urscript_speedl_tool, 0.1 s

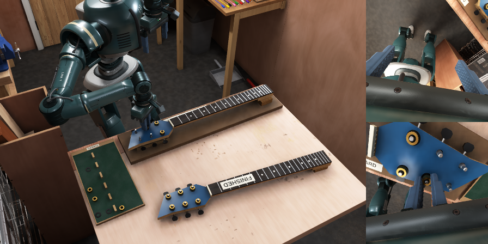R -139 1002 952, 0 100 0, -44 0 -90, 15. L -104 791 1193, 0 100 0, -55 0 -83, 110. Base. Camera 2036, 0 72 70, 100 0 0

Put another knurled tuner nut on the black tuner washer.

speedl(in_tool([0.000, 0.000, 0.000, 0.00, 0.00, 0.17]), a=5) # right
rq_move(234) # right
speedl(in_tool([0.000, 0.000, 0.000, 0.00, 0.00, 0.00]), a=5) # left
rq_move(0) # left
set_base([0.000, 0.000, 0.00])
